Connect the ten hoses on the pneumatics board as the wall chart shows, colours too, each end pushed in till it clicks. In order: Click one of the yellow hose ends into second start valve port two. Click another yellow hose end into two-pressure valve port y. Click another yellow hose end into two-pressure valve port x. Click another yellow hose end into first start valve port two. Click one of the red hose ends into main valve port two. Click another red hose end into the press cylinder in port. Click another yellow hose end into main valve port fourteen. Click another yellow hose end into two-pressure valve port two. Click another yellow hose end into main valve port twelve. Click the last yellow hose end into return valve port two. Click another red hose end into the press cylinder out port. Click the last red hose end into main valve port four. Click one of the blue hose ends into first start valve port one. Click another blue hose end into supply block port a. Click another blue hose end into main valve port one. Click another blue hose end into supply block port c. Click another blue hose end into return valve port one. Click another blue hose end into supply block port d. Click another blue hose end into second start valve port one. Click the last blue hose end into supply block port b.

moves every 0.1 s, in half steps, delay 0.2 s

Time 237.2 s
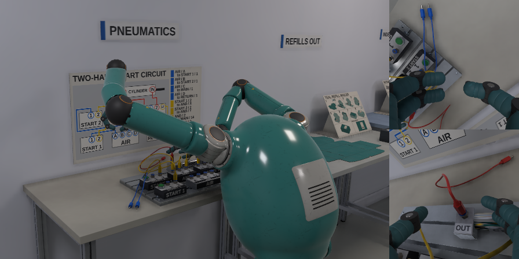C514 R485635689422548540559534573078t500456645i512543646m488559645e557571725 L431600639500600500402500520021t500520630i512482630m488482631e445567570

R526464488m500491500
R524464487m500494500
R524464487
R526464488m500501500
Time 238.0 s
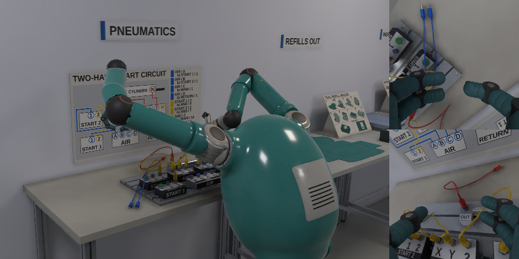C514 R496619684422548540559534573070t500456644i512543646m488542645e565558723 L431600639500600500402500520021t500520630i512482630m488482631e445567570

hold
hold
R500486500t500506494i500491489m500492489e510486495
R500476500t500510488i500488485m500488485
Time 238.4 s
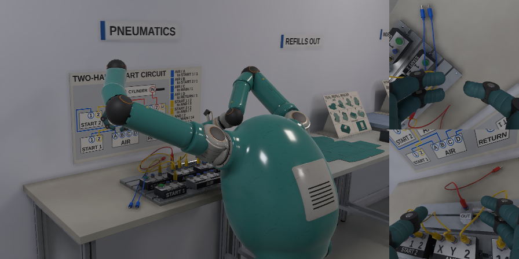C514 R497617683422548540559534573070t500456644i512543646m488543645e566556722 L431600639500600500402500520021t500520630i512482630m488482631e445567570

R500482500t500511486i500489487m500489487
R500494500t500509490i500490494m500490494
Ri500490498m500490498
Rt500503499i500489500m500490500
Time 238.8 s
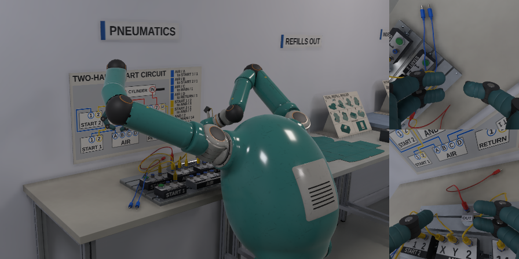C514 R498614683422548540559534573048t500465634i512531632m488531632e569553721 L431600639500600500402500520021t500520630i512482630m488482631e445567570

Rt500504500i500495500m500495500
Rt500505501i500496500m500496500
Rt500508500
Rt500505500 B500503500
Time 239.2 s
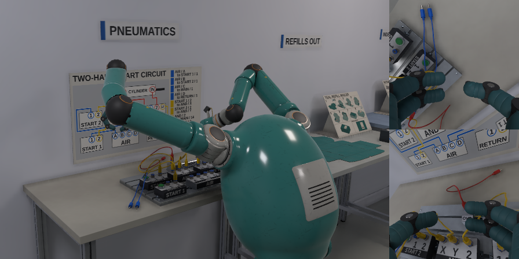C514 R498614683422548540559534573030t500473629i512520631m488520631e569553721 L431600639500600500402500520021t500520630i512482630m488482631e445567570

Rt500504500 B500509500
Rt500501499i500498499m500498499 B500514500
Rt500501500i500499500m500500501 B500519500
Rt500501499i500498499m500498499 B500523500
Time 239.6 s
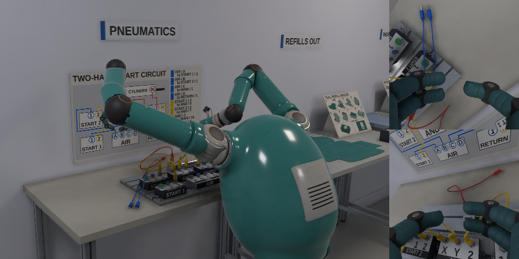C514 R496614682422548540559534573022t500479630i512519631m488518630e568553720 L430600638500600500402500520021t500520630i512482630m488482631e444567569

Rt500501500i500501500m500501500 B500527500
B500530500
B499533500
B499535500
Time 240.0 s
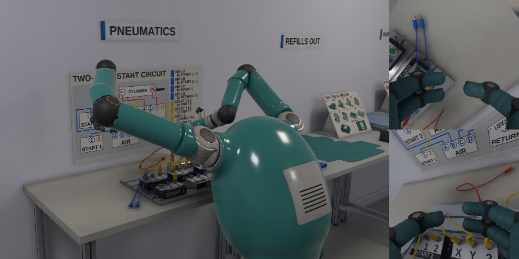C514 R488614675422548540559534573020t500480629i512518630m488518630e560553714 L421600631500600500402500520021t500520630i512482630m488482631e436567563

B500536500
B500537500
B500537500
B500536500
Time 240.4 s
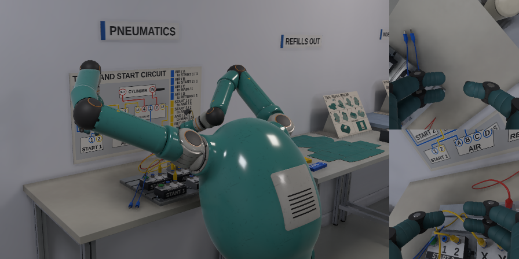C514 R477614666422548540559534573021t500480629i512519630m488519630e549553705 L411600622500600500402500520021t500520630i512482630m488482631e425567553

B500534499
B500531499
B500528500
B500525500
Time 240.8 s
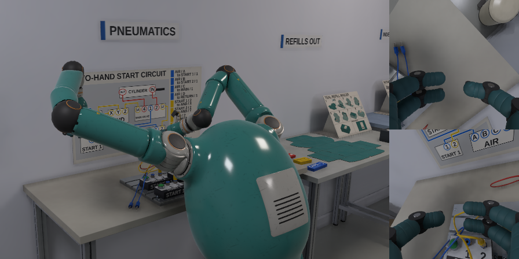C514 R464614656422548540559534573021t500480629i512519630m488519630e536553695 L397600611500600500402500520021t500520630i512482630m488482631e413567544

B500522500
B500517500
B500512500
B500507500
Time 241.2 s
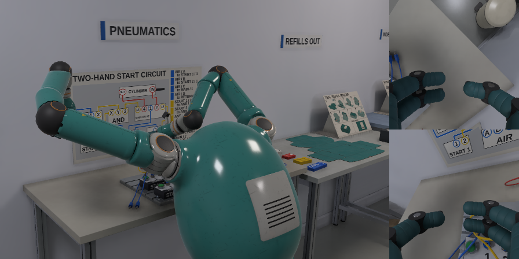C514 R456614649422548540559534573021t500480629i512519630m488519630e528553688 L389600605500600500402500520021t500520630i512482630m488482631e404567537

hold
hold
hold
hold
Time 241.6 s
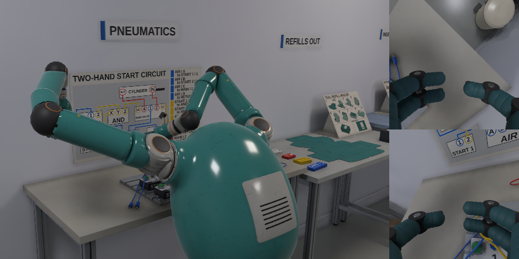C514 R454614648422548540559534573021t500480629i512519630m488519630e525553686 L387600603500600500402500520021t500520630i512482630m488482631e401567535

hold
R503492515496504502500
R504486532489510504500
R505486541478518505500
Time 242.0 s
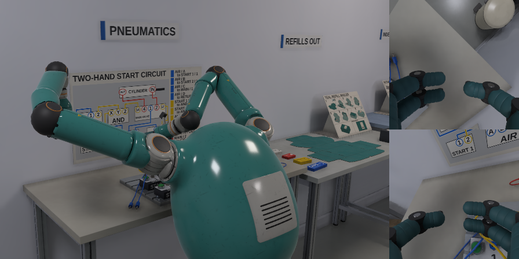C514 R454614648422548540559535573021t500480629i512519630m488519630e525553686 L387600604500600500402500520021t500520630i512482630m488482631e401567535

R505490541471526507500
R505494544464534509500
R504496548458540512500
R504498554457544513500
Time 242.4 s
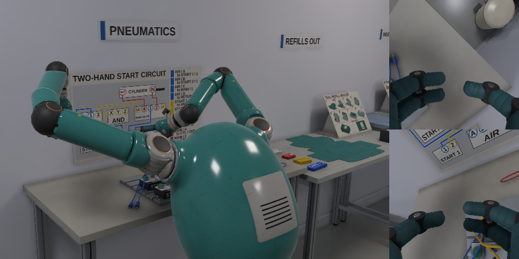C514 R455611657426552543567549556021t500480629i512519630m488519630e532555691 L387600604500600500402500520021t500520630i512482630m488482631e401567535

R504498556459546515500
R504498556460548516500
R506500555460550516500
R506502555462552517500
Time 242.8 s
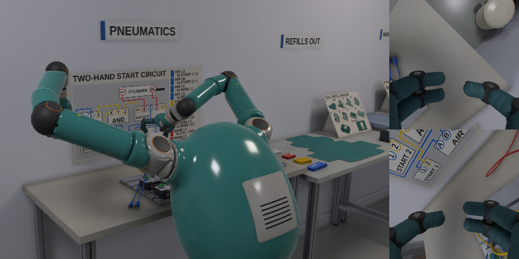C514 R457611668436559548572568513021t500480629i512519630m488519630e538559697 L387600604500600500402500520021t500520630i512482630m488482631e401567535

R504502556463552519500
R504502556466552518500
R506504555469552518500e512508508
R506506555470554519500
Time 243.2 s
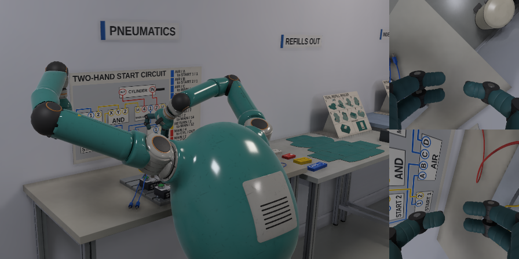C514 R458611681447566553558574467021t500480629i512519630m488519630e542564701 L387600604500600500402500520021t500520630i512482630m488482631e401567535

R506506555472554521500
R506508555473556522500
R506510555475556520500
R504510556476556522500
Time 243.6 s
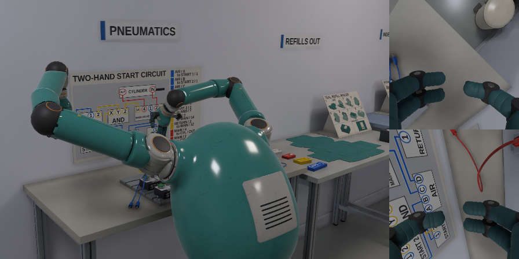C514 R460613693459571557527569433021t500480629i512519630m488519630e544566703 L387600604500600500402500520021t500520630i512482630m488482631e401567535

R503510555481556523500
R506512555482558524500
R506514552483558523500
R504514554485558524500e492508501
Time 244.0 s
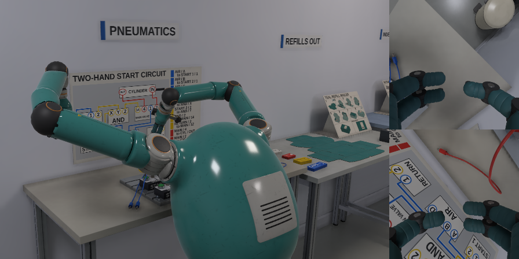C514 R461615705471575559483557420021t500480629i512519630m488519630e544570704 L387600604500600500402500520021t500520630i512482630m488482631e401567535

R503516552488558524500e489510501
R506518552491560523500
R506520552491560523500
R506522552492558525500
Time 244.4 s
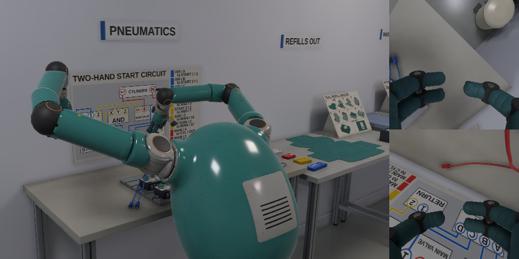C514 R463619716484578561440542431021t500480629i512519630m488519630e543573705 L387600604500600500402500520021t500520630i512482630m488482631e401567535

R504524551495560525500
R505526549498560524500
R504528548500560524500e480518499
R504532545503560524500
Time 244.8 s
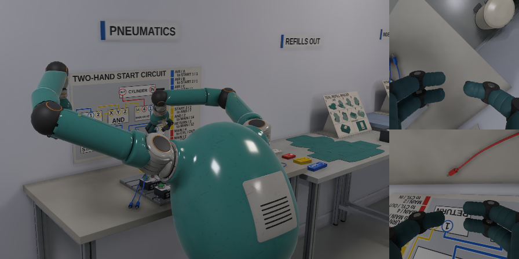C514 R465624727498579561410525464021t500480629i512519630m488519630e539579706 L387600604500600500402500520021t500520630i512482630m488482631e401567535

R502532544505560525500
R503536542505560525500
R503540539506560524500
R503544534510558522500
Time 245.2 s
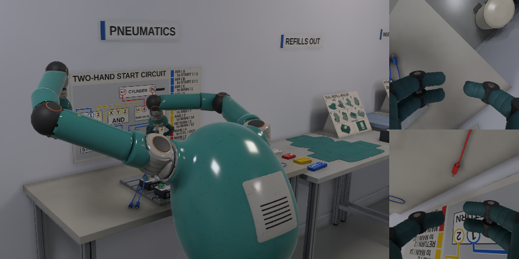C514 R466631737511579560401508509021t500480629i512519630m488519630e534584706 L387600604500600500402500520021t500520630i512482630m488482631e401567535

R501544527513554522500
R502546523513548519500
R501546517511540518500e475526492
R501550511508528512500
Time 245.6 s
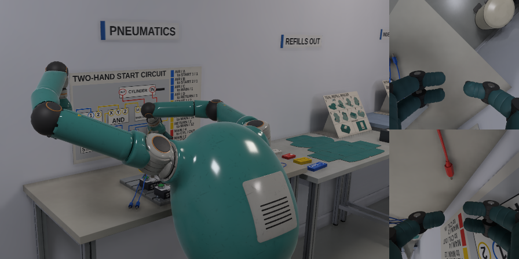C514 R467640744524577559413490549021t500480629i512519630m488519630e528592704 L387600604500600500402500520021t500520630i512482630m488482631e401567535

R500546506503514505500
R500530503502504501500
hold
hold
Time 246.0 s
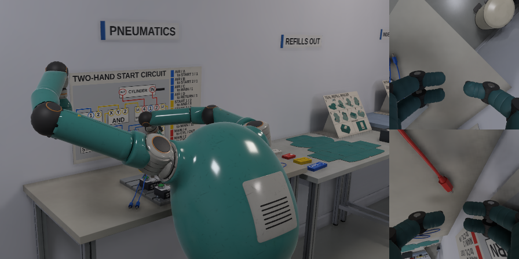C514 R467649746529576557424482563021t500480629i512519630m488519630e523598703 L387600604500600500402500520021t500520630i512482630m488482631e401567535

R504524498
R508548497499502502500
R508548497
R501532498
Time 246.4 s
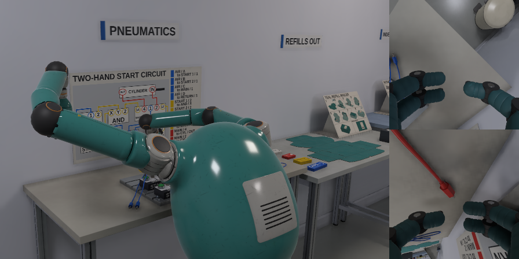C514 R468654746529576558425481563021t500480629i512519630m488519630e524599703 L387600603500600500402500520021t500520630i512482630m488482631e401567535

R498522499
R500516500
hold
R500504500
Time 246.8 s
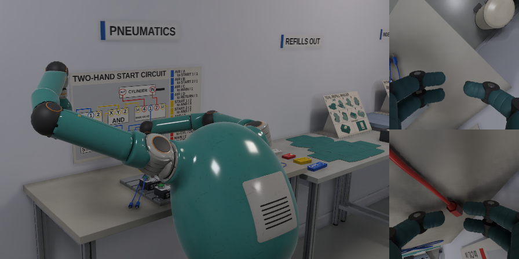C514 R468661746529577557425481564021t500480629i512519630m488519630e524604703 L387600604500600500402500520021t500520630i512482630m488482631e401567535

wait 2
Rt500505500i500496500m500496500
R500500500
Ri500496500m500495500
Rt500503500i500496500m500495500
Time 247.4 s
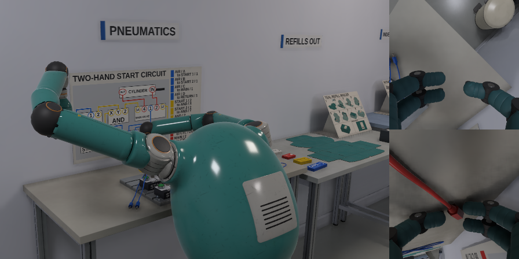C514 R468661746529577557425481564017t500483629i512517630m488517630e524604703 L387600604500600500402500520021t500520630i512482630m488482631e401567535

Ri500496501
Rt500503500i500496500m500495500
Rt500503500i500496500m500495500
Rt500504500i500495500m500495500
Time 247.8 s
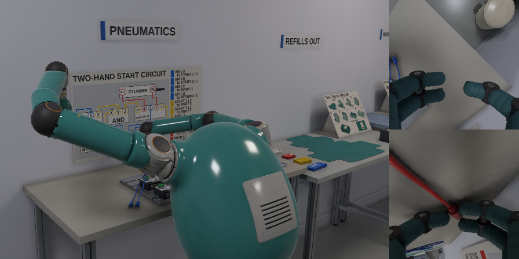C514 R468661746529577557425481564010t500486629i512514630m488512630e524604703 L387600604500600500402500520021t500520630i512482630m488482631e401567535

Rt500499500i500500501m500495500
Rt500502498i500497499m500498499
Rt500510493i500492495m500494495
Rt500516489i500486492m500489492
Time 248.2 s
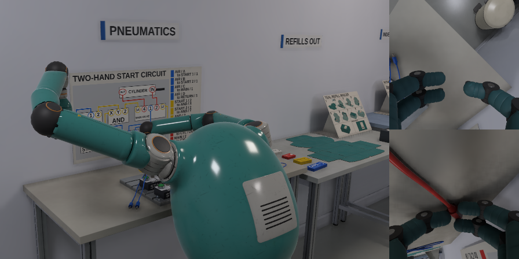C514 R468661746529577557425481564004t500488630i512512631m488507630e524604703 L387600603500600500402500520021t500520630i512482630m488482631e401567535

Rt500517487i500484490m500489492
Rt500517488i500481490m500491496
hold
Ri500480489
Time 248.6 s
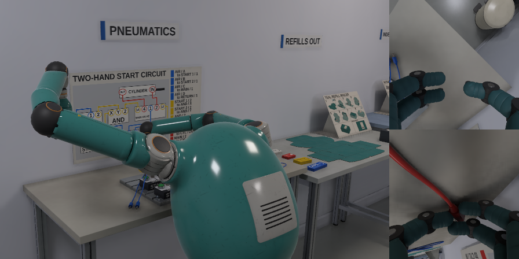C514 R468661746529577557425481564000t500491628i512513630m488499625e524604703 L387600604500600500402500520021t500520630i512482630m488482631e401567535

Rt500517488m500493495
R500500500
R500494500
R500484503t500517488i500478488m500492495
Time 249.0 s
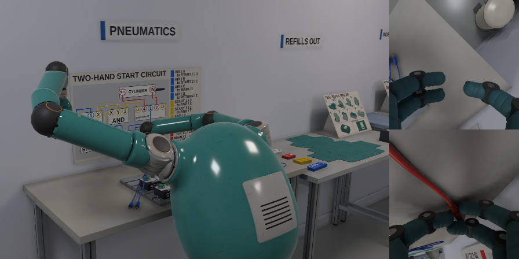C514 R468661746529577557425481564000t500491628i512514631m488498626e524604703 L387600603500600500402500520021t500520630i512482630m488482631e401567535

R500474503t500514490i500480489m500495496
R500464500t500511493i500483491m500497498
R500452500t500508496i500486493m500500499e500468500
R503438497493502505500
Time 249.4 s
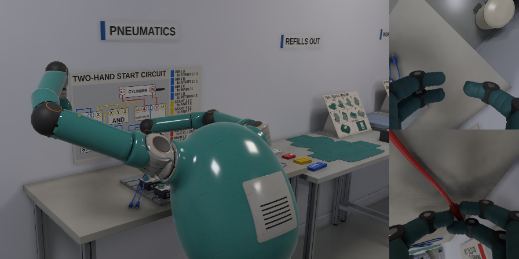C514 R468657746529577557425481563000t500491629i512514632m488498627e524603704 L387600604500600500402500520021t500520630i512482630m488482631e401567535

R508424494478502513500t500508495m500500499
R517418486465502523500
R528420474457504529500t500510493i500485491m500497498
R538430462453504531500t500512492i500483490m500496497
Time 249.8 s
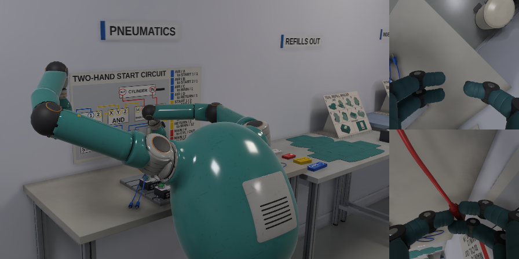C514 R469643745524584549427483566000t500491630i512513632m488500628e528595705 L387600604500600500402500520021t500520630i512482630m488482631e401567535

R547438451449504532500t500513490i500482489m500494496
R554450443444506531500t500515489i500480488m500493495e588492520
R559458437443506533500t500517487i500479487m500492494e599502516
R560472433444506531500t500517486i500478486m500491493e600514512
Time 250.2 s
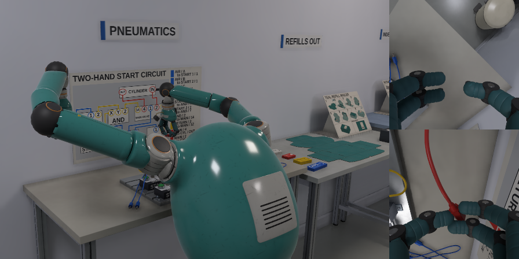C514 R476630736506598521431489572000t500491630i512513632m488499628e544590710 L387600604500600500402500520021t500520630i512482630m488482631e401567535

R561482431443506530500t500518486
R563492430441504529500m500491493
R564498428441504529500
R564508428440504527500
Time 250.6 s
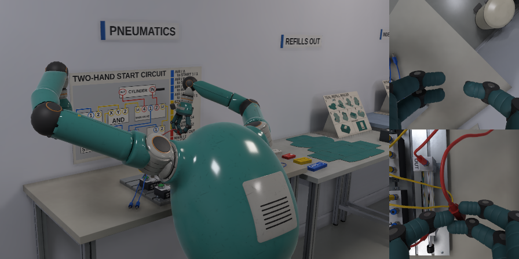C514 R490622719479595476435505576000t500491630i512513632m488498628e566592712 L387600604500600500402500520021t500520630i512482630m488482631e401567535

R558516432441504526500
R553524438445502524500e591516470
R545532447452502522500e576510470
R536540457463502516500e555512476
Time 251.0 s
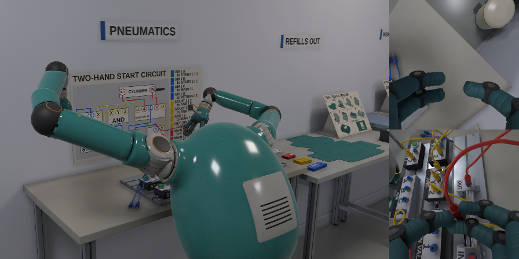C514 R502623703460571442434522572000t500491630i512513632m488498628e589598708 L387600604500600500402500520021t500520630i512482630m488482631e401567535

R525546471478500507500e536510483
R513534485489500504500t500515490i500479488m500493495
R504518495t500512493i500482490m500496497
Rt500508495i500485492m500499499
